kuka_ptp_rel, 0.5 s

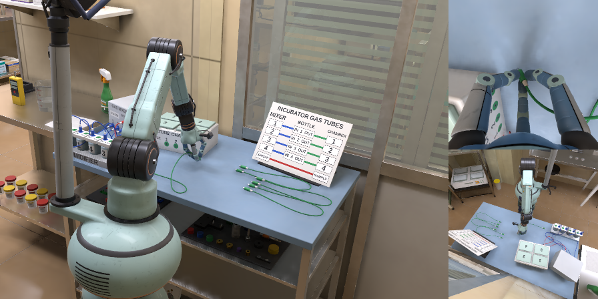R joints -13 40 99 -29 27 -113, 564 81 48, 25 -15 -96, -83 47 -29, 9, tips 0 -15 145, 10 5 145, -10 5 146. Torso joints 314. Base. Camera -1013 -704 897, 84 35 -42, 41 -91 5

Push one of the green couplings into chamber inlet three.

PTP_REL {A1 -4.40, A2 -3.34, A3 6.02, A4 -30.70, A5 -2.96, A6 23.89}
GRIP(0.3)
SET_thumb({thumb_x 0.0, thumb_y 3.4, thumb_z -2.0})
SET_index({index_x -4.9, index_y -2.2, index_z -4.0})
SET_middle({middle_x 4.6, middle_y -2.1, middle_z -4.6})
